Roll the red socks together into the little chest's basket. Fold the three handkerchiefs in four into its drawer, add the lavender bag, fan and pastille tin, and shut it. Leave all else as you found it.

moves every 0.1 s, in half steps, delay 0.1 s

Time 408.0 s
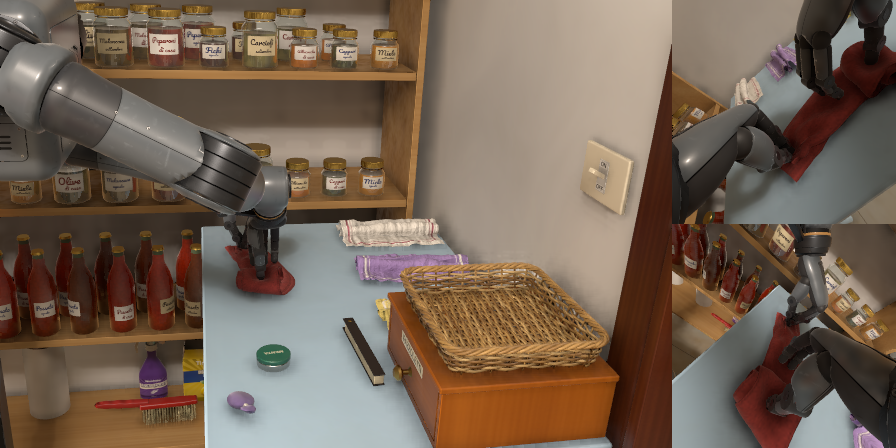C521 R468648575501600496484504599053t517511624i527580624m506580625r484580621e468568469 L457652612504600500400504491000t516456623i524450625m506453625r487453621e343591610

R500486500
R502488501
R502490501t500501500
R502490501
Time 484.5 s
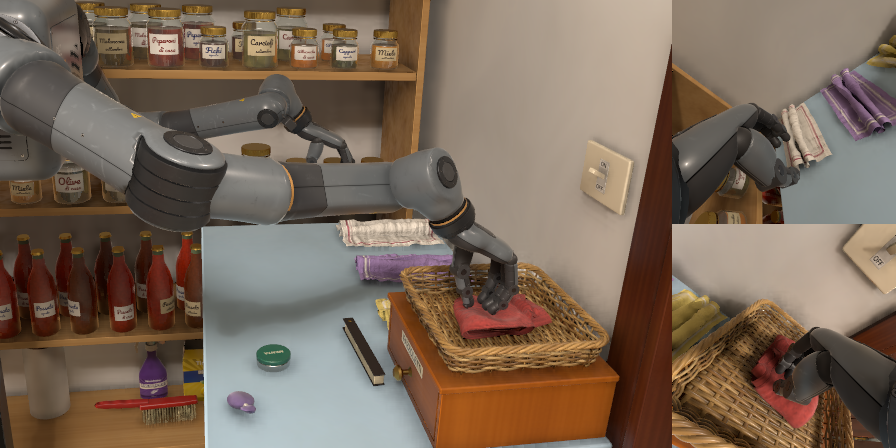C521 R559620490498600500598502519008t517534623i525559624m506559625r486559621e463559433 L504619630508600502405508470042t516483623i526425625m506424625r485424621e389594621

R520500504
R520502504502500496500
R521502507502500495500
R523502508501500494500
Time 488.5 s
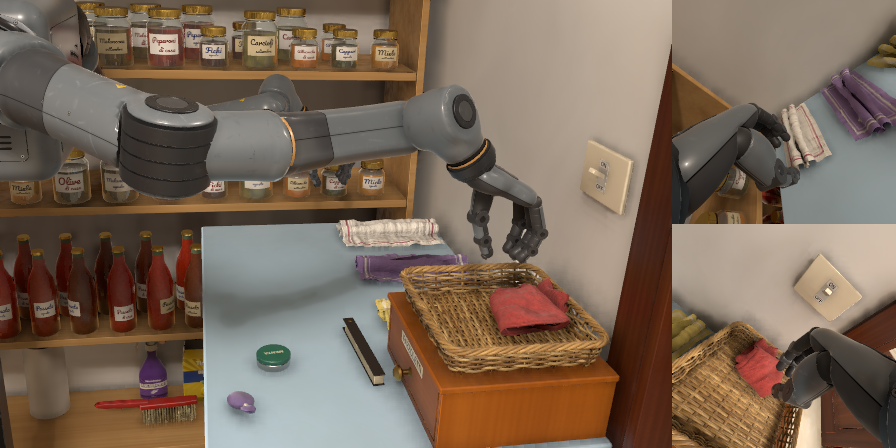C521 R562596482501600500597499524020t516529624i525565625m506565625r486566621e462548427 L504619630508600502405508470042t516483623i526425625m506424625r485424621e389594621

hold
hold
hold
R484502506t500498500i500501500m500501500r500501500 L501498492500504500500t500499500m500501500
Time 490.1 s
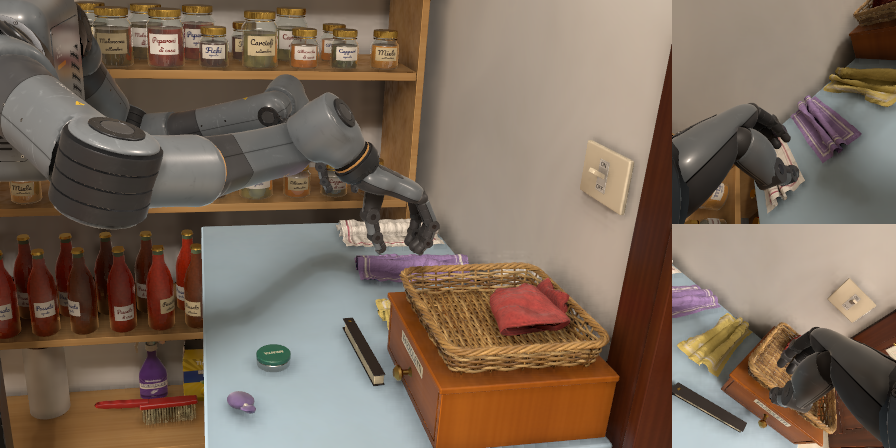C521 R527602498508600503596492526032t517522623i526571625m506571625r485572621e450552414 L510615608511599500401511497037t517480623i526427625m506426625r485426621e395594620

R465534548502500496500t500499500r500501500 L516492448499518497500r500501500
R466546551502500496500 L516492450499518497500t500499500m500501500
R467552553500500496500 L514492454501516498500t500501500i500501500
R470558552500500496500 L513492456501516498500t500499500
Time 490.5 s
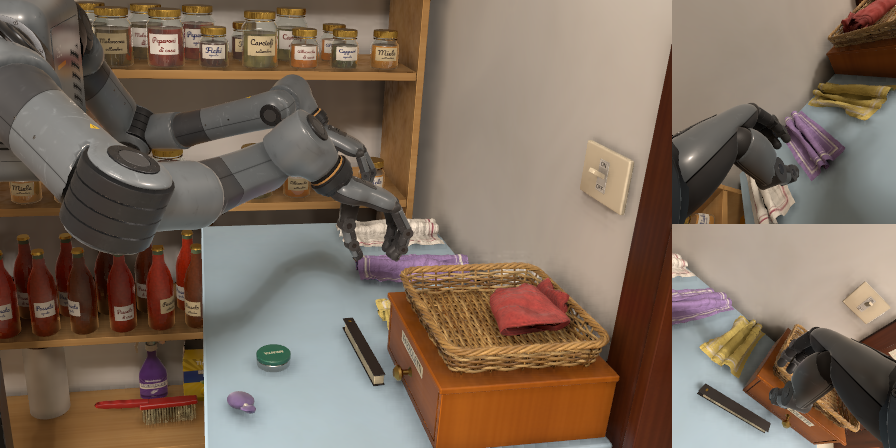C521 R519610509510599503596489526034t517522623i526572625m506572625r485573621e451560418 L514614597512599498401512510035t517479623i526427625m506427625r485427621e399594619

R474562548t500499500i500501500m500501500e505542533 L513492456498516499500t501500500r500501500
R479560541501498498500 L512494457498514499500t500496499i500503499m500501499
R486558531 L511494461501512498500t500498500i500501500m500501500r500501500
R491558520501500498500 L508496467501512498500t500497500i500503500
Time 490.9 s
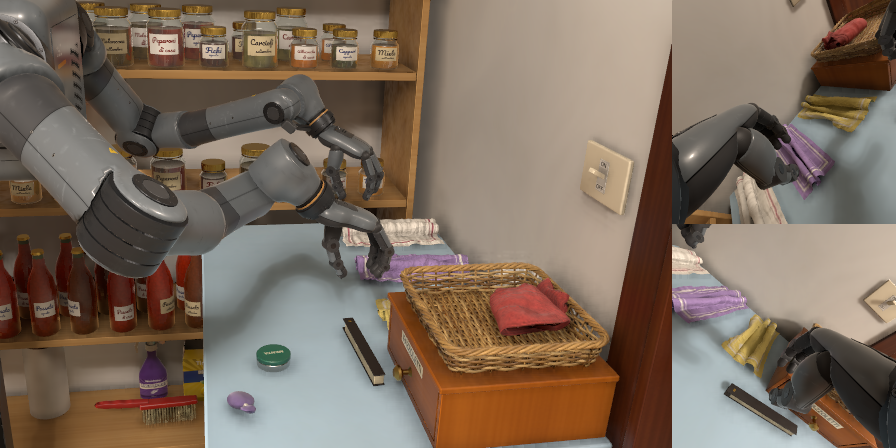C521 R514623519513599503596487526035t517521623i526573625m506573625r485573621e452569425 L517612588513599497403513521032t517478623i526429625m506428624r485428621e404593617

R496554514 L509494471499510497500t500500501i500499500r500501500
R500552511 L506496476498508499500t500497500i500502500m500501500
R500552509e498518514 L505496483500506500500t500501500i500499500
R501544507 L504498491500504500500
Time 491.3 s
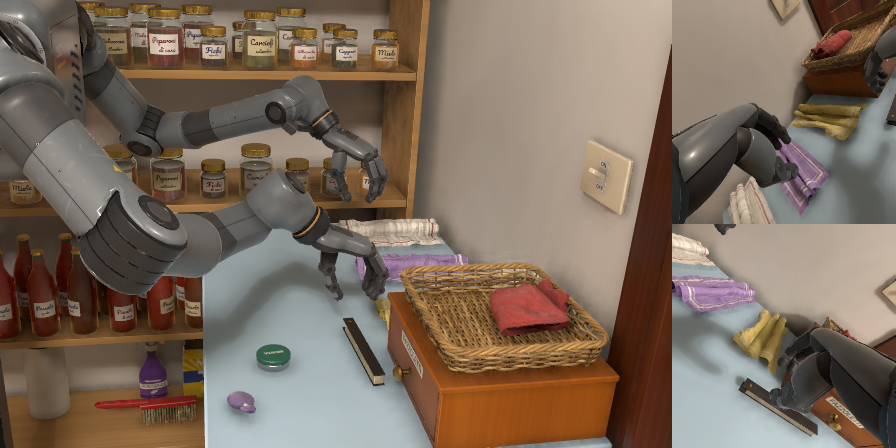C521 R514635522513599504596486526035t517521623i526573625m506573625r485573621e451576429 L518611582513599496405514527030t517476624i526430625m506429624r485429621e407593616

R503532503
R499518502
L498498499
hold
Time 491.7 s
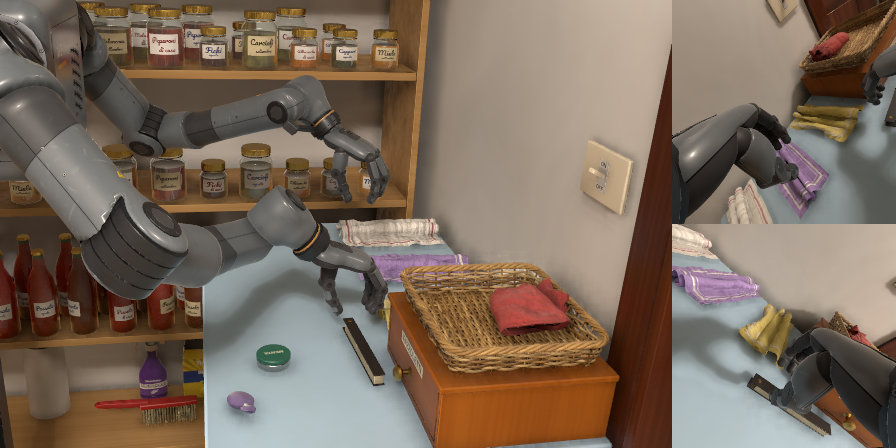C521 R514641523513599504595486526036t517521623i526573625m506573625r485573621e450579432 L519611581513599495405514528032t517477623i526430625m506429624r485429621e408593616

hold
R501504498499500502500
R501510498
R501516498499500502500
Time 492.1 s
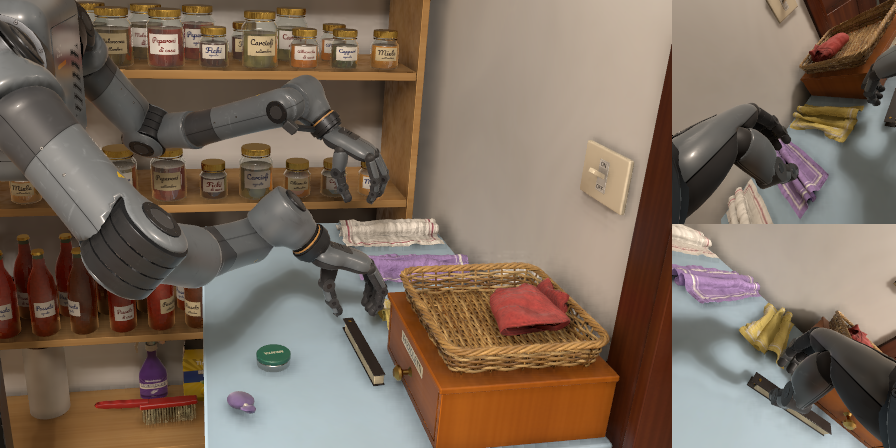C521 R514642522513599504596487526036t517521623i526573625m506573625r485573621e450579432 L519611581513599495405514528032t517478623i526430625m506429624r485429621e408593616

R500522500501500503500
R498524499500500504500
R499524497498500504500
R501524498
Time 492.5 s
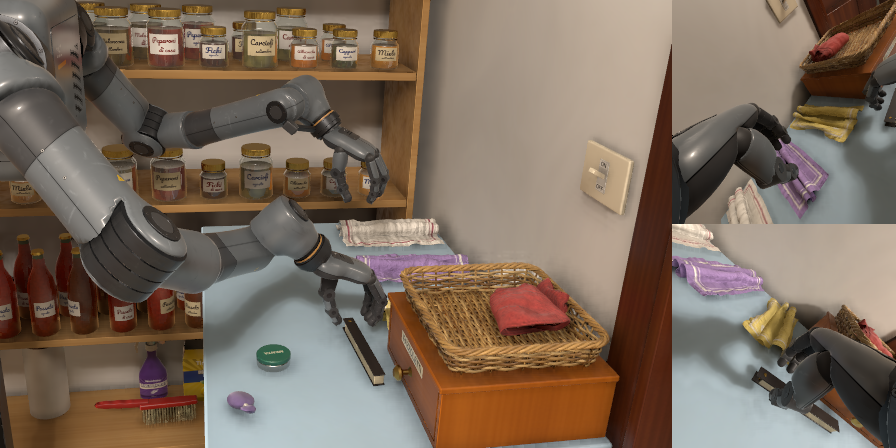C521 R514646522510599503596489526036t517521623i526573625m506573625r485573621e450580433 L519611581513599495405514528032t517478623i526430625m506429624r485429621e408593616

R501522498499498502500
R498518499
R498514499499500502500
hold
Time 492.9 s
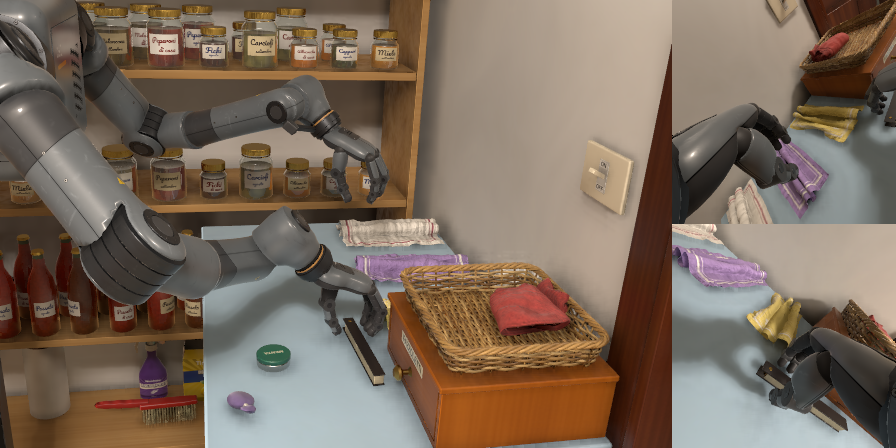C521 R514651522509600503596491527036t517521623i526573625m506573625r485573621e449582434 L519611581513599495405514528032t517478623i526430625m506429624r485429621e408593616

R500502500
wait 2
Rt500503500i500497500m500497500r500497500
Rt500504500i500498500m500498500
Rt500502500i500498500m500497500
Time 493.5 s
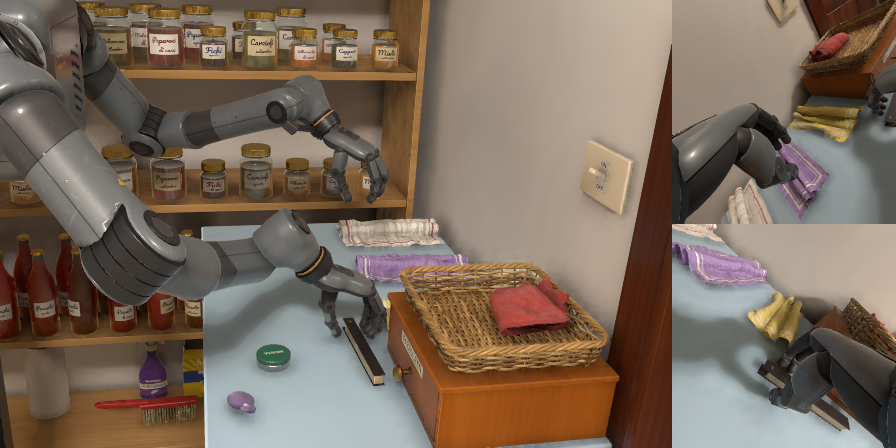C521 R514651522509600503596491527033t517522623i526572625m506572625r485571621e449582434 L519611581513599495405514528032t517478623i526429625m506429624r485429621e408593616

Rt500503500i500498500
Rt500506499i500496499m500497499r500497500
Rt499500500i500499500m500499500
Rt500503500i500498500m500498500
Rt500500501m500498500
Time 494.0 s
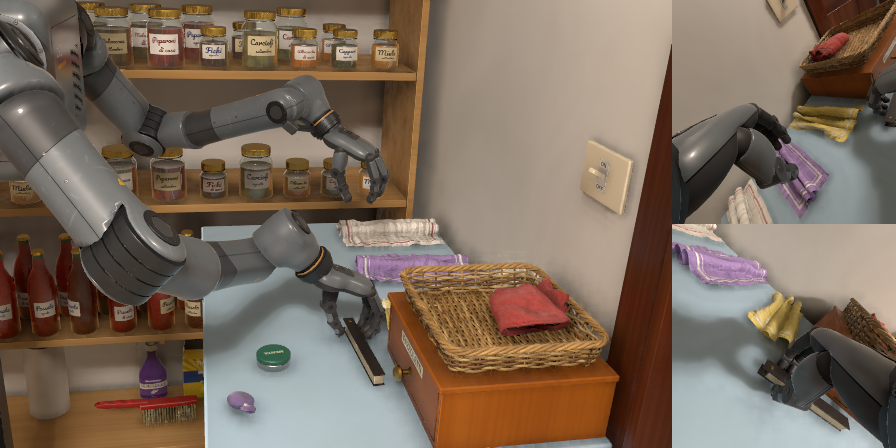C521 R514651522509600503596491527025t517527623i525568624m506569624r486568621e449582434 L519611581513599495405514528032t517478623i526430625m506429624r485429621e408593616

Rt500502500i500499500m500499500
Rt501506498i500496499m500498499
Rt500502500i500498500m500497500r500497500
Rt500501500i500499500m500499500
Rt500503500i500499500m500499500
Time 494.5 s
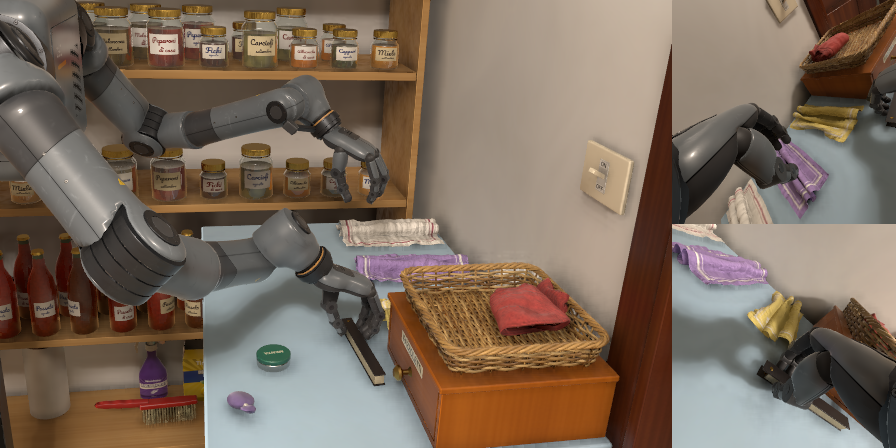C521 R514651522509600503596491527019t517530623i525565624m506566624r486566621e449582434 L519611581513599495405514528032t517478623i526430625m506429624r485429621e408593616

Rt500499500i500501500
Rt500502500i500498500m500499500
Rt500506498i500496499m500498499r500496500
Rt501509498i500495499m500497499
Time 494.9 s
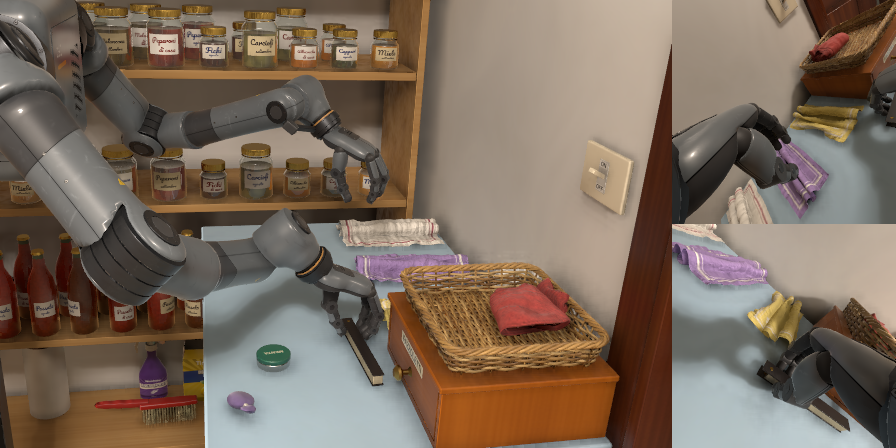C521 R514651522509600503596491527018t517531623i525565624m506565624r486564621e449582434 L519611581513599495405514528032t517478623i526429625m506429624r485429621e408593616

hold
Ri500496499r500497499
Ri500495499m500498500r500497499
hold
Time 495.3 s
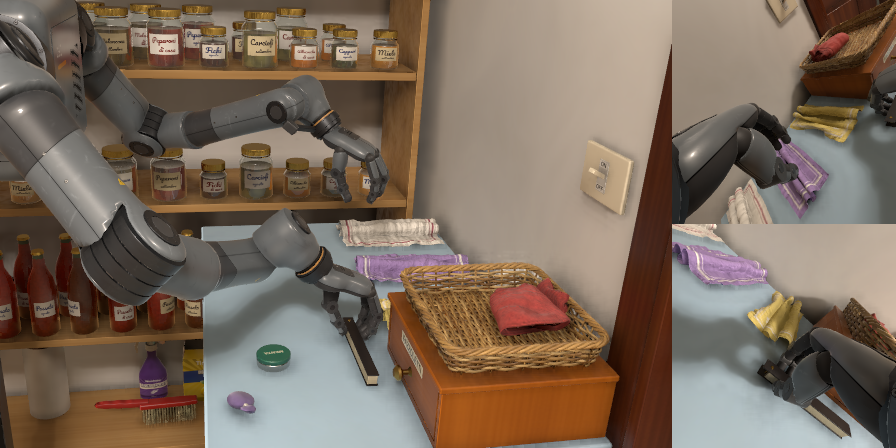C521 R514651522509600503596491527014t517533623i525564624m506564624r486562622e449582434 L519611581513599495405514528032t517478623i526429625m506429624r485429621e408593616

Rt500507498m500498500
Ri500495499
Rt500508498
hold
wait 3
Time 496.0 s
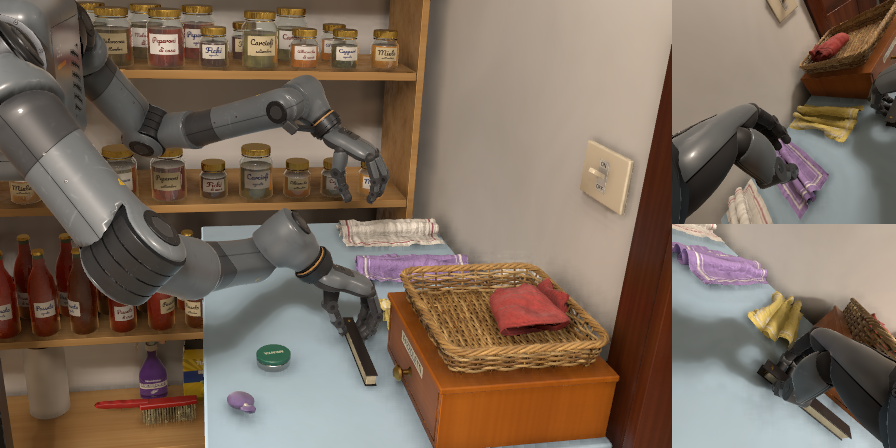C521 R514651522509600503596491527014t517533623i525564624m506563624r486561621e449582434 L519611581513599495405514528032t517478623i526430625m506429624r485429621e408593616

R498490499
R498480499
R497472501
R496468500i500494498m500497499e509482491
